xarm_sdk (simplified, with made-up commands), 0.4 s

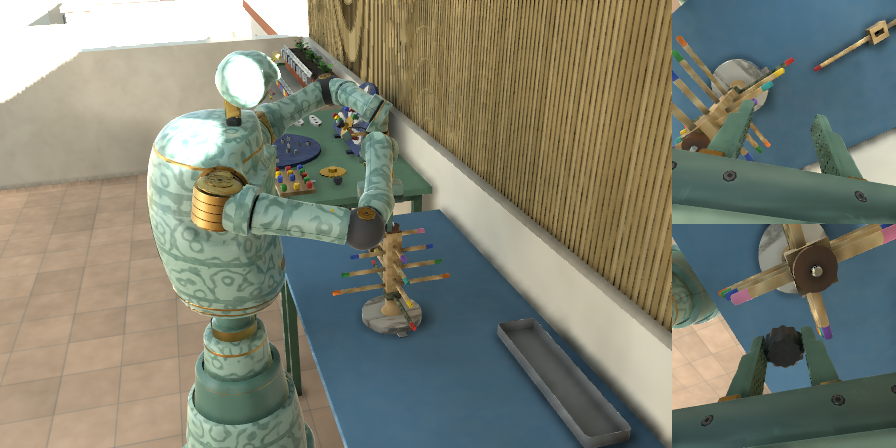R 406 21 317, 1 -2 -100, 99 13 1, 34. L 397 230 354, -1 0 -100, 48 88 0, 58. Base. Camera 376 -1483 1058, -5 90 -44, 100 4 -3
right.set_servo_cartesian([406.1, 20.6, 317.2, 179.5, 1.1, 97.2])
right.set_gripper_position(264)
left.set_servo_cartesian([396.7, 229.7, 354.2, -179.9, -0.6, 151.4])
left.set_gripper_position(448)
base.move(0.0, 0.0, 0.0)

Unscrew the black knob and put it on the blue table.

right.set_servo_cartesian([385.5, -16.2, 289.3, 179.7, 1.1, 79.1])
right.set_gripper_position(189)
left.set_servo_cartesian([415.3, 165.5, 351.3, -179.8, -0.4, 151.4])
